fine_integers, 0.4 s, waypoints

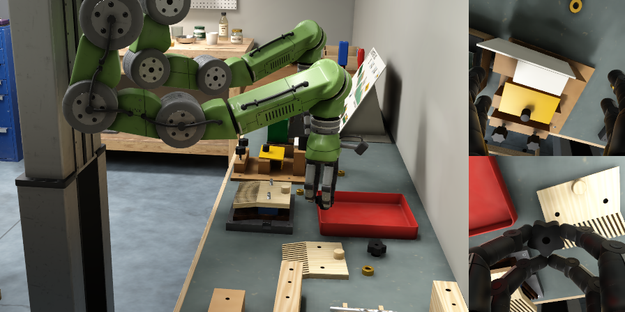R 483 -77 119, -1 0 -100, -19 -98 0, 25, tips 18 -21 147, 18 20 147, -18 8 143, -18 -7 142. L 443 407 144, 0 0 -100, 32 -95 0, 126, tips 18 74 147, 18 -74 147, -18 -74 147, -18 74 147. Base. Camera 444 -1295 620, -11 94 -32, 99 12 1
48286,-7686,11908,31274,-2948,-113,2456,1847,-2067,14654,1842,1989,14658,-1842,772,14270,-1842,-655,14243,44316,40663,14391,-30981,-5119,-47,12610,1842,7400,14657,1842,-7408,14653,-1842,-7408,14653,-1842,7408,14653,0,0,0

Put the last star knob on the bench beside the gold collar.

53827,-16186,11877,29798,-9807,-85,927,1847,-975,14254,1842,386,14058,-1842,385,14063,-1842,-286,14058,44308,40651,14401,-30977,-5118,-41,12610,1842,7401,14657,1842,-7409,14653,-1842,-7409,14653,-1842,7409,14653,11,1,-1
